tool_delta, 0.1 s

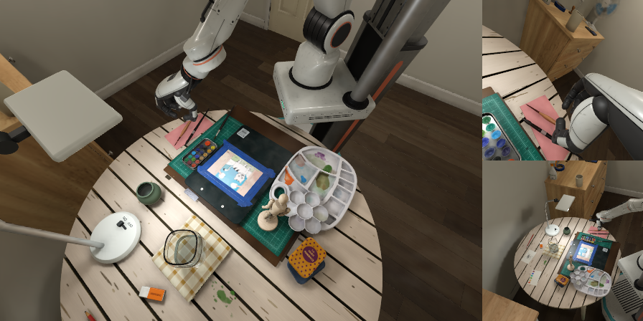R -218 536 490, 2 100 -2, -95 2 31, 11, tips 25 43 155, 25 90 156, 9 61 106, -14 57 94, -30 56 85. Camera 596, 0 86 50, 100 0 0

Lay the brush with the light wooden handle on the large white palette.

R496501507498499500501t500500500i500500500m500500500r500500501l500500499
